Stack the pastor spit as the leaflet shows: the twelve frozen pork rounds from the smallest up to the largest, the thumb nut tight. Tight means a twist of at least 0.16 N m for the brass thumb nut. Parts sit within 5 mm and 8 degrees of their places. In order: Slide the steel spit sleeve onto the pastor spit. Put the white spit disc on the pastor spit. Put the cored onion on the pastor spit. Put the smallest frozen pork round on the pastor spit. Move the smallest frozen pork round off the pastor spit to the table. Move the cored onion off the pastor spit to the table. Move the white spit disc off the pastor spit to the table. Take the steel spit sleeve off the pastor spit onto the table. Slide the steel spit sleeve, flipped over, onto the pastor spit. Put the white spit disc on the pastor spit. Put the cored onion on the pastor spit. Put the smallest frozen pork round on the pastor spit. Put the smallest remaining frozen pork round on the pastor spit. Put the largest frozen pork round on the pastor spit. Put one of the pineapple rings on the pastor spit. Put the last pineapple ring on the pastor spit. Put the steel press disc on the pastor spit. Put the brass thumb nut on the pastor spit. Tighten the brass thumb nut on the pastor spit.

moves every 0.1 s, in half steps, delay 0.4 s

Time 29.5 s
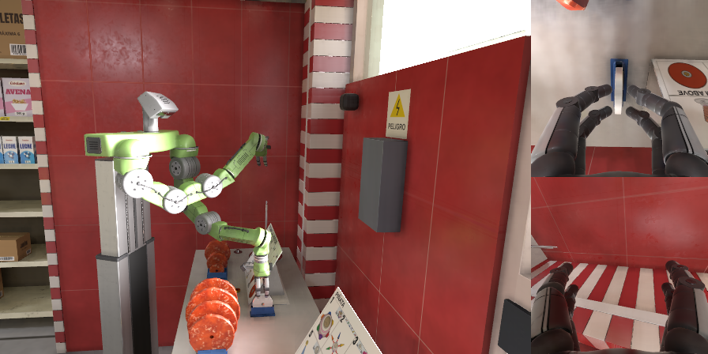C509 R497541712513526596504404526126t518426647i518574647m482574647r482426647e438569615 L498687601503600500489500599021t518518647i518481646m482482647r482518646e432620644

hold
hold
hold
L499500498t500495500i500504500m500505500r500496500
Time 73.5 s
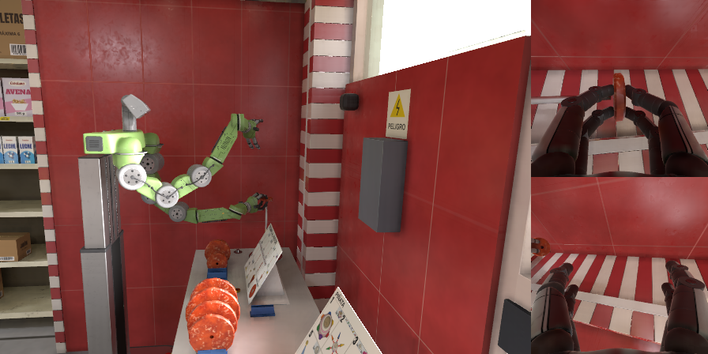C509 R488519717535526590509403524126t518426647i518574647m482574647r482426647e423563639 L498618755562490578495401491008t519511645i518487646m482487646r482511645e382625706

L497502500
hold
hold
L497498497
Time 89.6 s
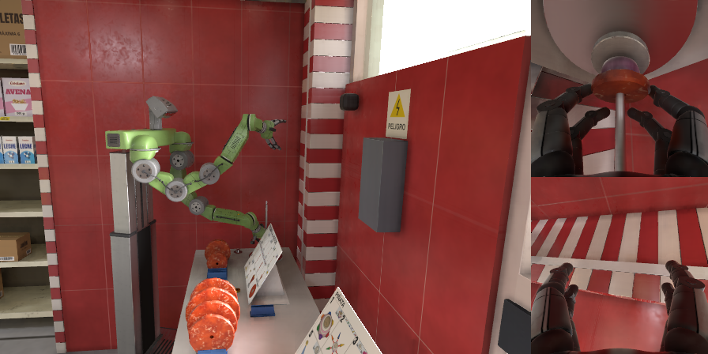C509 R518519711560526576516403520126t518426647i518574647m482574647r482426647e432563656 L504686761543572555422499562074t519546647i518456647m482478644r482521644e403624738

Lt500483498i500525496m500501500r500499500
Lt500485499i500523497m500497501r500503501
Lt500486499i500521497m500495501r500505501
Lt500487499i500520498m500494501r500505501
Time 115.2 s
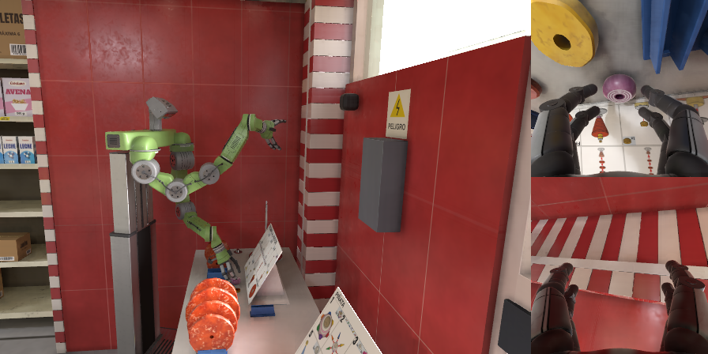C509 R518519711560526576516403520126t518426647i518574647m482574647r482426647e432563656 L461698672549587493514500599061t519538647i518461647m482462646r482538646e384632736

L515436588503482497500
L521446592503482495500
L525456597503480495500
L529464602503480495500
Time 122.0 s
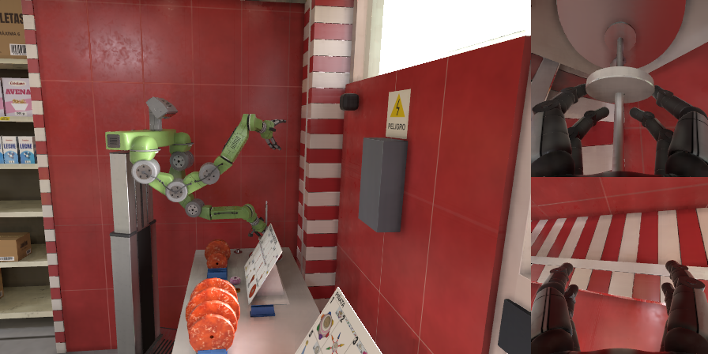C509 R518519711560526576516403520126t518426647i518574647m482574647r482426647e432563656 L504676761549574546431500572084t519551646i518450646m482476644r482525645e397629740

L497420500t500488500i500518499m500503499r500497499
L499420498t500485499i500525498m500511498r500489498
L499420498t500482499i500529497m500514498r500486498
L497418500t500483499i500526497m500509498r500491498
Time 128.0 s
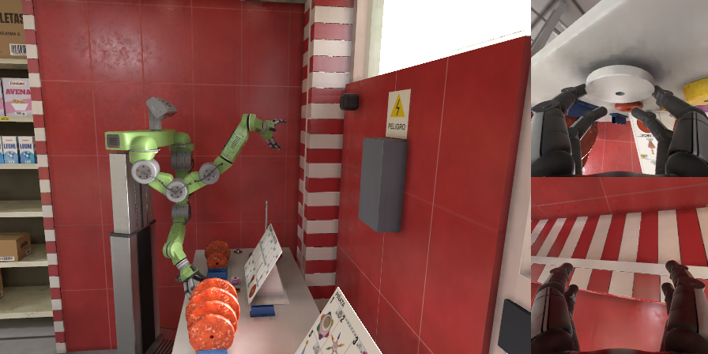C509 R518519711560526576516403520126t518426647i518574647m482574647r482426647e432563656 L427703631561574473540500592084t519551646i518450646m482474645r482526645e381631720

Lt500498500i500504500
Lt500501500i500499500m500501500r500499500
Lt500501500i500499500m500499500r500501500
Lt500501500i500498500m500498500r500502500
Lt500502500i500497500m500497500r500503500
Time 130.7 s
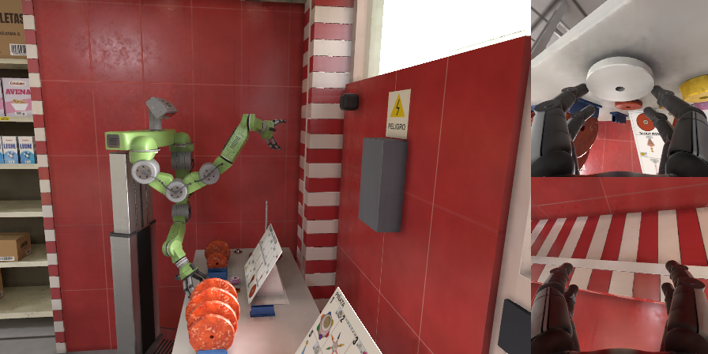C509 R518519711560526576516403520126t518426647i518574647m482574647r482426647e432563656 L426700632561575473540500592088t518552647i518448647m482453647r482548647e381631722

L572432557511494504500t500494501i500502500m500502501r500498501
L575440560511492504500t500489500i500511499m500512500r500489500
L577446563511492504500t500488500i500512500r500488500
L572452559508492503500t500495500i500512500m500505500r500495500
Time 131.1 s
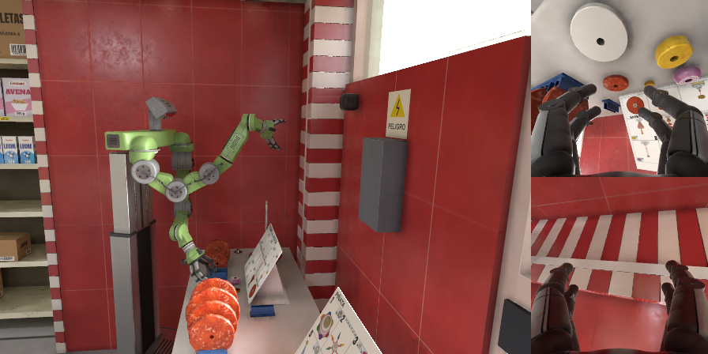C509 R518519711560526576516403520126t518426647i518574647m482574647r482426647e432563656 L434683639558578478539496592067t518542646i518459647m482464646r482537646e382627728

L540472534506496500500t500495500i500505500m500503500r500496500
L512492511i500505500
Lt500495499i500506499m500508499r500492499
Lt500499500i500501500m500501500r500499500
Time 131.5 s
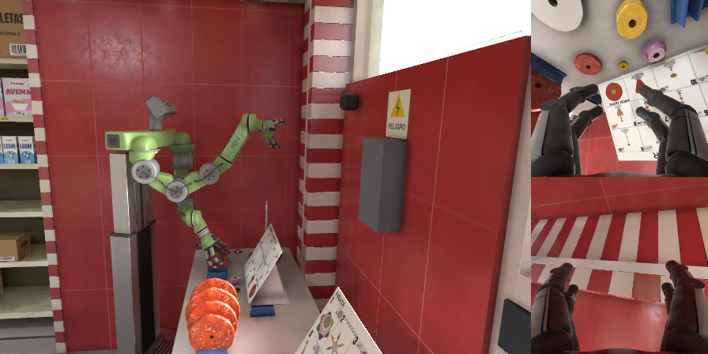C509 R518519711560526576516403520126t518426647i518574647m482574647r482426647e432563656 L450670652556582486536491593053t518533647i518464646m482469647r482532647e384624731

L497500500500500500500i500501500
L498502504501500507500
L498508510502498514500
L503514534504496523500
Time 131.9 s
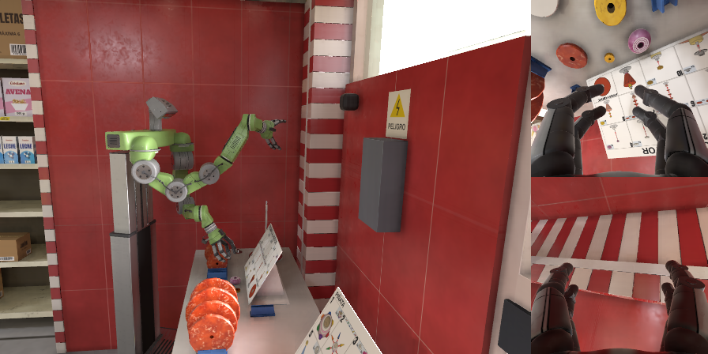C509 R518519711560526576516403520126t518426647i518574647m482574647r482426647e432563656 L456667656556582489534489593040t518528646i518471646m482473646r482527647e385623731

L511518565508494530500
L517520588509494529500
L523520601508494525500
L526520607507494520500
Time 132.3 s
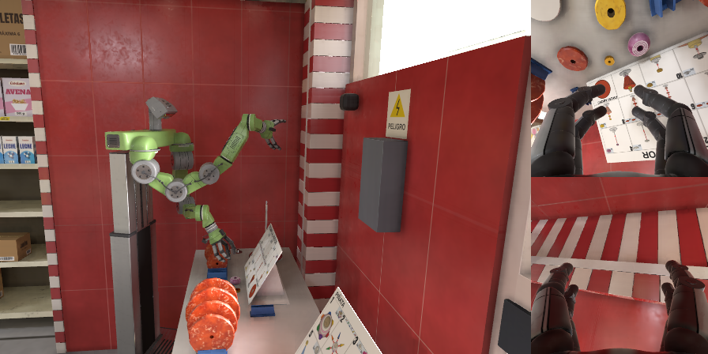C509 R518519711560526576516403520126t518426647i518574647m482574647r482426647e432563656 L456667657553584490534490593039t518528647i518472646m482473646r482528647e385622730

L526518607506494516500
L524520608508494512500
L524522608509494511500
L526522607508494509500
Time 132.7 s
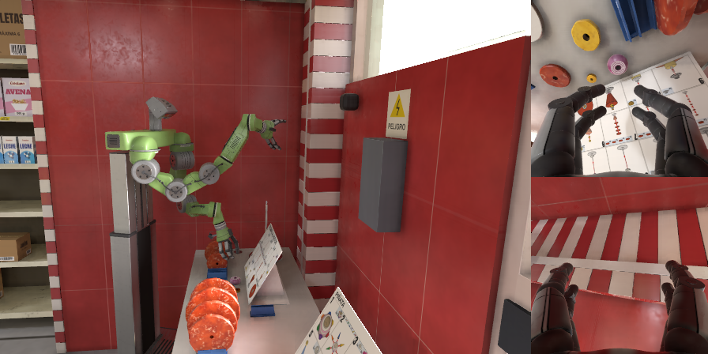C509 R518519711560526576516403520126t518426647i518574647m482574647r482426647e432563656 L459672675534594496532492594039t518528647i518472646m482473646r482528647e386621734

L525520605509494508500
L523520607508494506500
L523520607507494505500
L524520608508492503500
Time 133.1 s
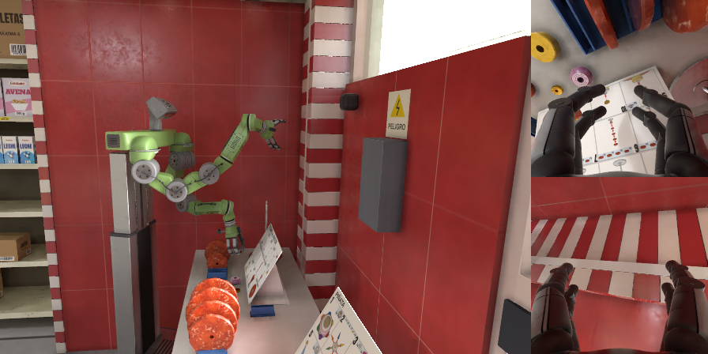C509 R518519711560526576516403520126t518426647i518574647m482574647r482426647e432563656 L464677698523597501529492595039t518528647i518472646m482473646r482528647e385621738

L526520607508492503500
L526522607507492502500
L527520606508492501500
L530518606507492499500
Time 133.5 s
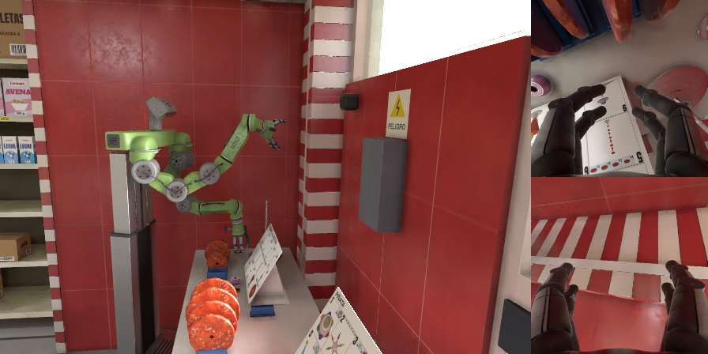C509 R518519711560526576516403520126t518426647i518574647m482574647r482426647e432563656 L469681718518598506527490596039t518528647i518472646m482473646r482528647e385622740

L532516605506490498500
L537512605505490496500
L542510604503488497500
L548504599502486496500
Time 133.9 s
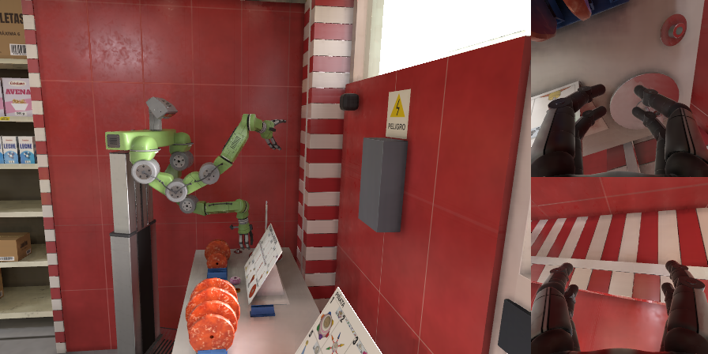C509 R518519711560526576516403520126t518426647i518574647m482574647r482426647e432563656 L475687744514598511521486597039t518528647i518472646m482473646r482528647e389624741

L556498589499484493500
L564488574495482491500
L569480556492482491500
L574474531488480489500
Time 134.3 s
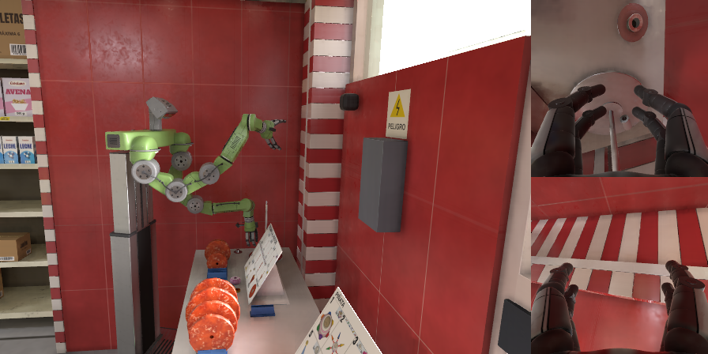C509 R518519711560526576516403520126t518426647i518574647m482574647r482426647e432563656 L482690764514598513515485598039t518528647i518472646m482473646r482528647e398624745

L576472509482478489500
L571478481477478491500
L560488459472478492500
L543504445472480492500
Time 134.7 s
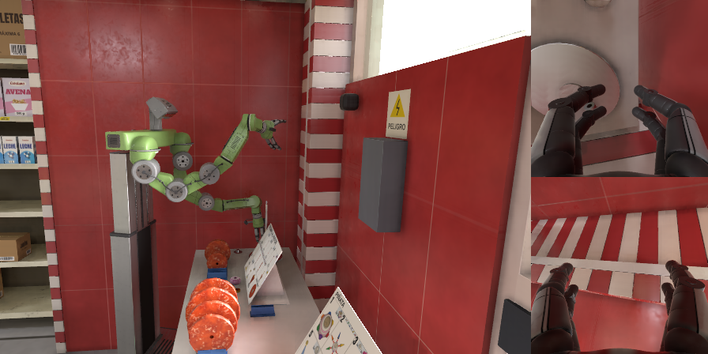C509 R518519711560526576516403520126t518426647i518574647m482574647r482426647e432563656 L496689783516598511501489599039t518528647i518472646m482473646r482528647e412621753

L524516442475484492500
L508518454480490496500
L499512472489494499500
L498504486
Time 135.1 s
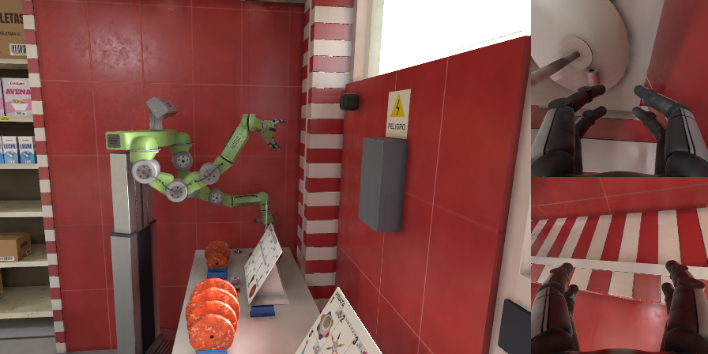C509 R518519711560526576516403520126t518426647i518574647m482574647r482426647e432563656 L511686781521598498484506599039t518528647i518472646m482473646r482528647e425614758

L498500494499500498500
hold
hold
hold
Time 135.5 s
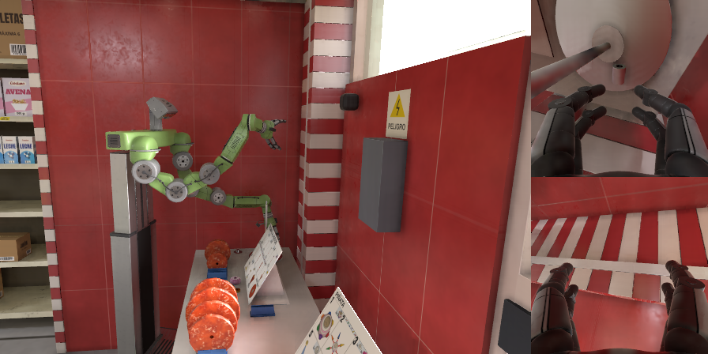C509 R518519711560526576516403520126t518426647i518574647m482574647r482426647e432563656 L515689771525596486476520595039t518528647i518472646m482473646r482528647e427614757

hold
hold
L496496498
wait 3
L500510497500502500500
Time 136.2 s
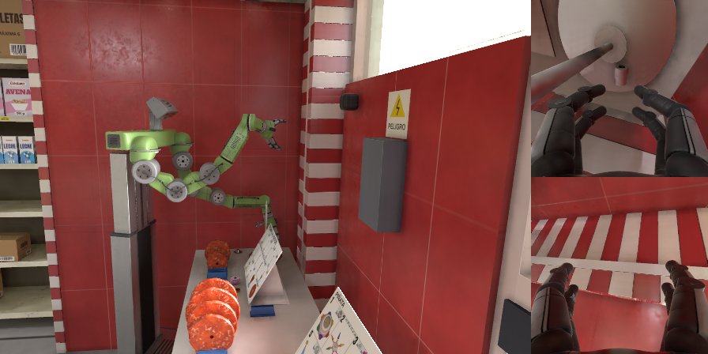C509 R518519711560526576516403520126t518426647i518574647m482574647r482426647e432563656 L515689771525596485476521595039t518528647i518472646m482473646r482528647e427615757

L502526493500506503500
L505536490498510504500
L506540492498510504500
L505536493500506503500
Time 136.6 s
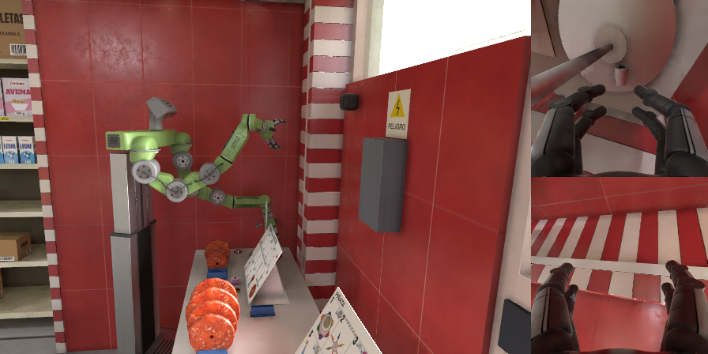C509 R518519711560526576516403520126t518426647i518574647m482574647r482426647e432563656 L515689771525596485476521595039t518528647i518472646m482473646r482528647e426615757

L500526494
L498520494
L496518495t500497500i500502500m500503500r500497500
L497514497t500492500i500508500m500508500r500492500
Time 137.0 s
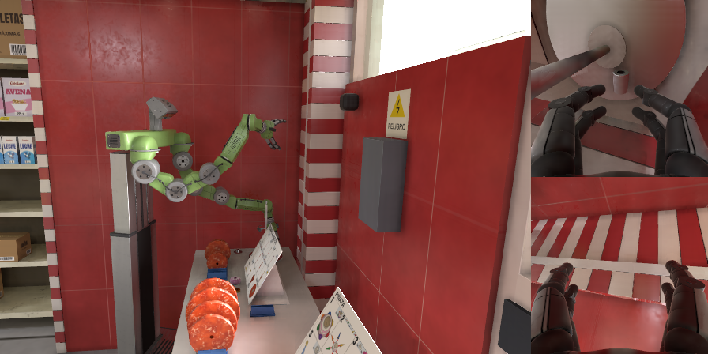C509 R518519711560526576516403520126t518426647i518574647m482574647r482426647e432563656 L517698769521596483482521596039t518528647i518472646m482473646r482528647e432614758

L500506497t500488500i500511500m500512500r500488500
L499502498t500488500i500512500m500512500r500488500
Lt500498500i500502500m500502500r500498500
L497500497t500497498i500506498m500503498r500496498
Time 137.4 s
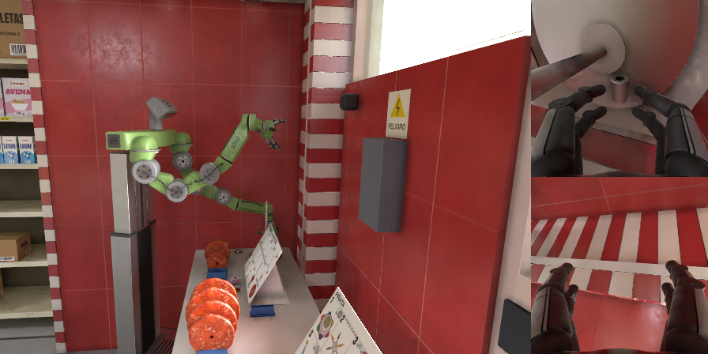C509 R518519711560526576516403520126t518426647i518574647m482574647r482426647e432563656 L517703769521596483482521596038t518527647i518473646m482473646r482527647e434614759

Lt500494497i500512495m500507496r500493496
Lt500492497i500513495m500510496r500490496
Lt500492497
Lt500490497i500513496m500505499r500495499
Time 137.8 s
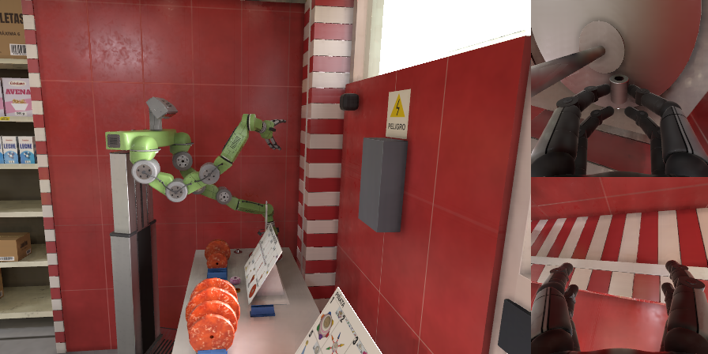C509 R518519711560526576516403520126t518426647i518574647m482574647r482426647e432563656 L517703769521596483482521596022t518518647i518480647m482484647r482516647e435613759

Lm500503499r500497499
hold
hold
L496494498
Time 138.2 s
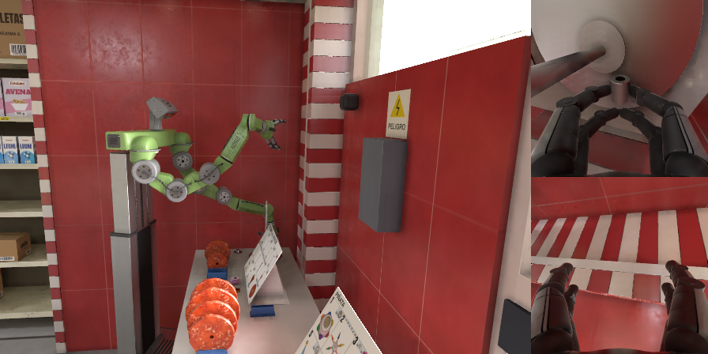C509 R518519711560526576516403520126t518426647i518574647m482574647r482426647e432563656 L517704769521596483482521596020t519518646i518482646m482492643r482508643e435613759

L496486498
L499476498t500491497i500511497m500501500r500499500
L499468498t500494498i500507498m500496502r500504502
L497472500t500495498i500506498m500495502r500505502
L496480498
L499488498t500494498i500508498m500499500r500501500
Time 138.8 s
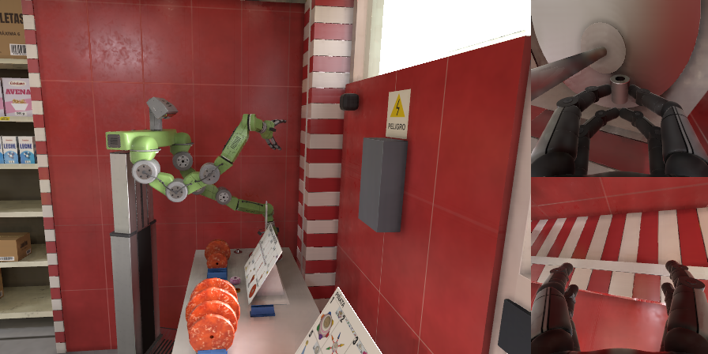C509 R518519711560526576516403520126t518426647i518574647m482574647r482426647e432563656 L517702769521596483482521596019t519518647i518482646m482493643r482507643e435614759

L499494498i500509497m500502499r500498499
Lt500492498i500510497m500504499r500496499
Lt500491497i500512496m500504498r500496498
L496494498500502500500t500490496i500514495m500505498r500495498
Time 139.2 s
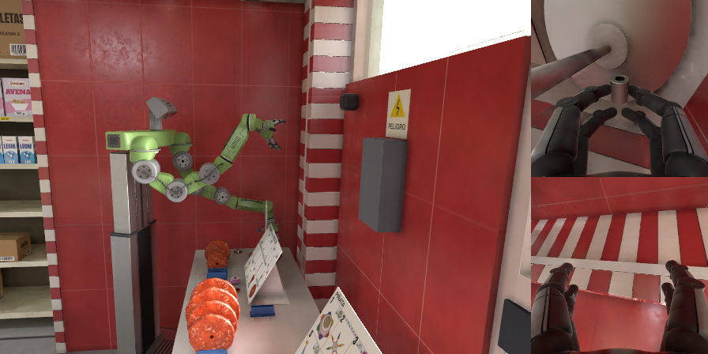C509 R518519711560526576516403520126t518426647i518574647m482574647r482426647e432563656 L517698769521596483482521596020t519518647i518481647m482489644r482511645e433613758

L497484503
L498468507501502502500
L503440516503508503500
L508414522502512506500
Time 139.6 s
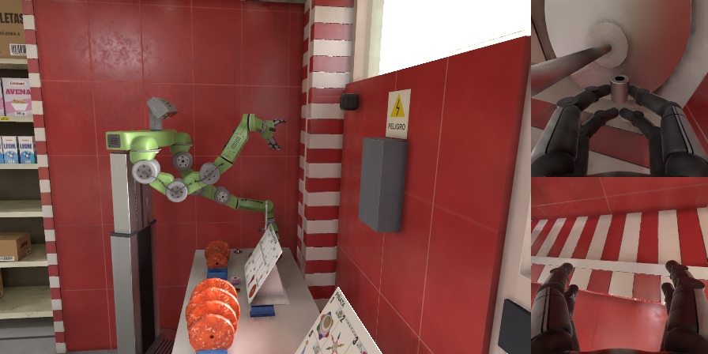C509 R518519711560526576516403520126t518426647i518574647m482574647r482426647e432563656 L517698769521596483482521596020t519517647i518482647m482492643r482508643e433613758

L513396521502518506500
L512392511502522506500
L513388497504524505500
L511388482504528505500
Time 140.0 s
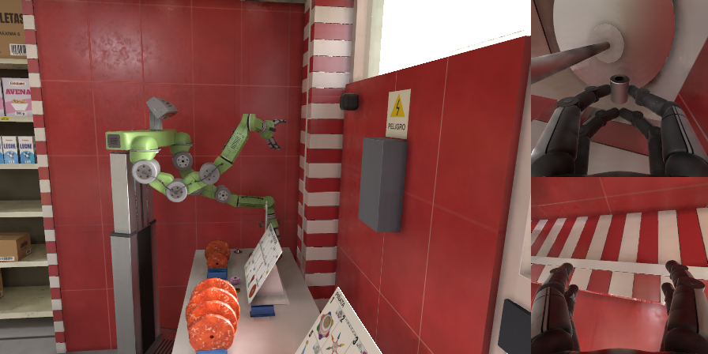C509 R518519711560526576516403520126t518426647i518574647m482574647r482426647e432563656 L517691770519597483485520597019t519517647i518482646m482493643r482507643e433611759

L508390469503532503500
L505396456501536502500
L498408446500538500500
L492420438500538500500
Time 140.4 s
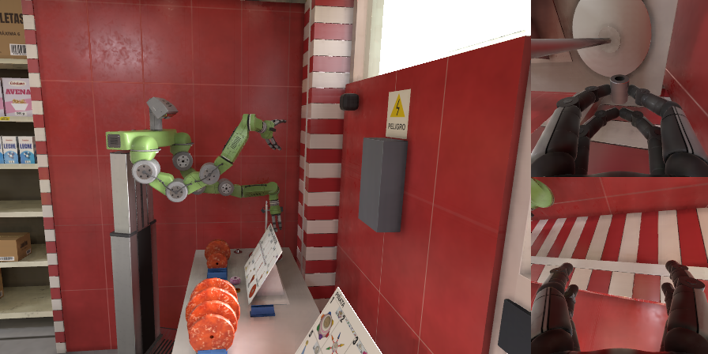C509 R518519711560526576516403520126t518426647i518574647m482574647r482426647e432563656 L520670773514598483498517598019t519517647i518482646m482493643r482507643e438601760

L482436433500538500500
L479446429500540497500
L472458427500540497500
L466468426500538497500
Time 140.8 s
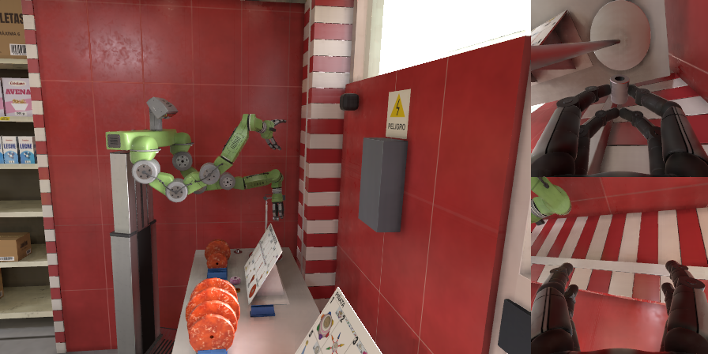C509 R518519711560526576516403520126t518426647i518574647m482574647r482426647e432563656 L522649765509598482523516596019t519517647i518482646m482493643r482507643e441590757

L460478426499538498500e480506470
L456484424499538498500e475512471
L451492424500540497500
L448496424500540497500
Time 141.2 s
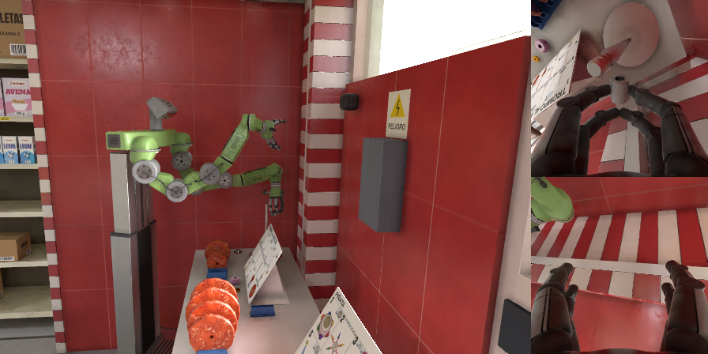C509 R518519711560526576516403520126t518426647i518574647m482574647r482426647e432563656 L517636749505598481552514584019t519517647i518482646m482493643r482507643e438587751

L442504423500538497500
L436510426500538497500
L431516425500538497500
L429518426500538497500
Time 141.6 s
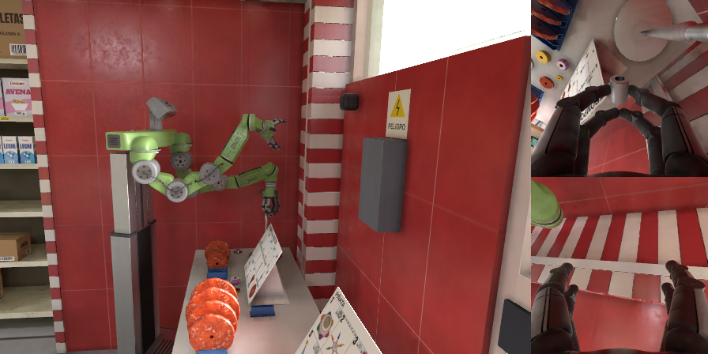C509 R518519711560526576516403520126t518426647i518574647m482574647r482426647e432563656 L508634733503598480574511567019t519517647i518482646m482493643r482507643e432590744

L428524428500540497500
L423528429500540497500
L420532431500538497500
L417536431500538497500
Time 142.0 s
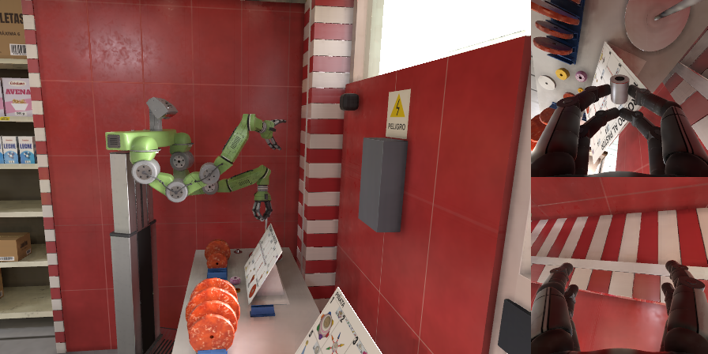C509 R518519711560526576516403520126t518426647i518574647m482574647r482426647e432563656 L495637718501598481589508544019t519517647i518482646m482493643r482507643e421594738

L414540434502538496500
L414540437502538496500
L414544439500536497500
L414546442502536499500
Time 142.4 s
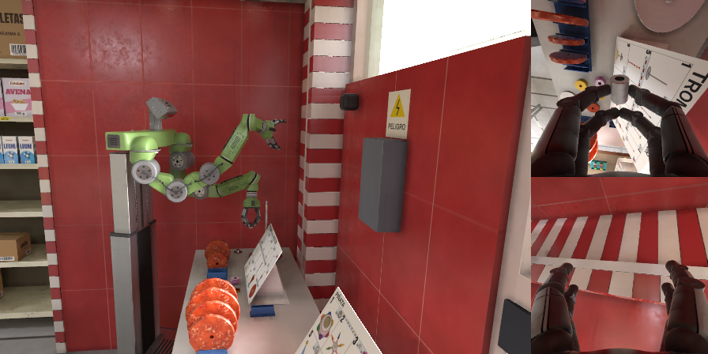C509 R518519711560526576516403520126t518426647i518574647m482574647r482426647e432563656 L479643703499598481598505518019t519517647i518482646m482493643r482507643e409600735

L413548445502536499500
L415548447502536499500
L415552449502536499500
L416554451502536499500
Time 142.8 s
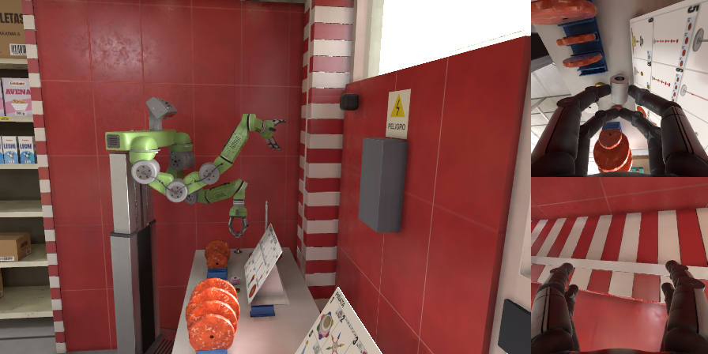C509 R518519711560526576516403520126t518426647i518574647m482574647r482426647e432563656 L464650692498599483600501494019t519517647i518482646m482493643r482507643e397607734

L417556453499536498500
L418560457499536498500
L421564460500536500500
L423568463498536501500
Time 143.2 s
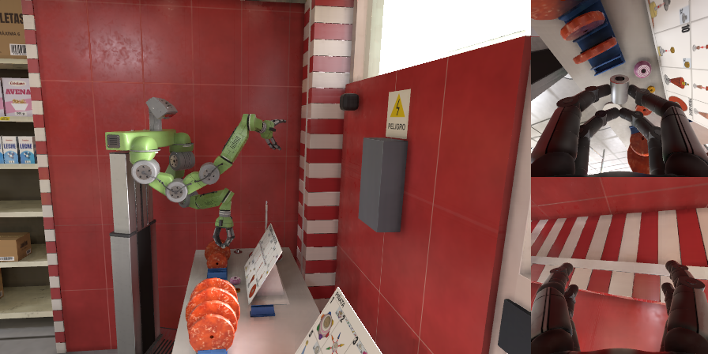C509 R518519711560526576516403520126t518426647i518574647m482574647r482426647e432563656 L444663679495599487594500465019t519517647i518482646m482493643r482507643e388613735

L430572465498536501500
L440574470498536501500
L455570478497530503500
L470560486495524504500
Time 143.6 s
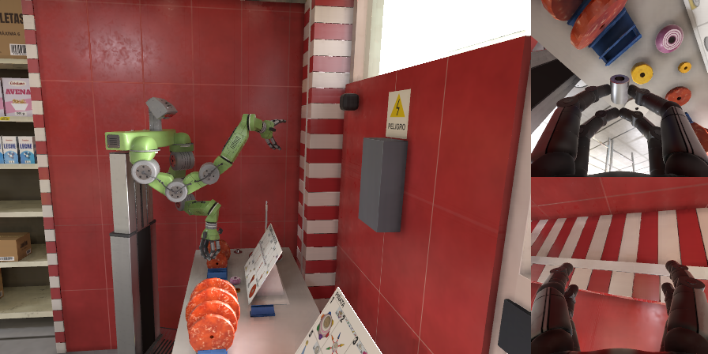C509 R518519711560526576516403520126t518426647i518574647m482574647r482426647e432563656 L426676670492599489581499441019t519517647i518482646m482493643r482507643e383619737

L482542492497516503500
L492524497498510501500
L497510500
hold
